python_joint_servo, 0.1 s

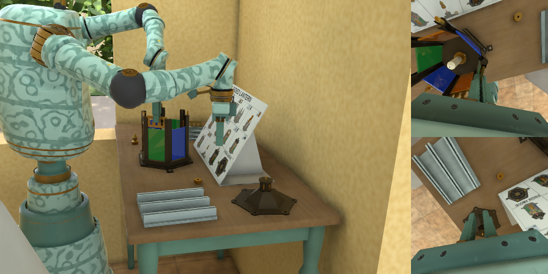R joints 72 53 -62 88 116 -120 -94, 519 -357 963, 0 0 -100, 26 97 0, 17. L joints 114 -5 -116 98 126 -72 85, 368 -71 959, 0 0 -100, -49 -87 0, 3. Torso joints 338. Base. Camera 206 -1505 1336, 22 93 -29, 97 -22 2
right.servo_j([1.255, 0.930, -1.074, 1.536, 2.024, -2.094, -1.643])
right.gripper.move(0.017)
left.servo_j([1.996, -0.088, -2.022, 1.706, 2.196, -1.262, 1.488])
left.gripper.move(0.003)
torso.move(0.338)
base.move(0.000, 0.000, 0.000)

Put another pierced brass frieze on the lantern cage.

left.servo_j([1.986, -0.091, -2.030, 1.705, 2.179, -1.251, 1.492])
left.gripper.move(0.000)
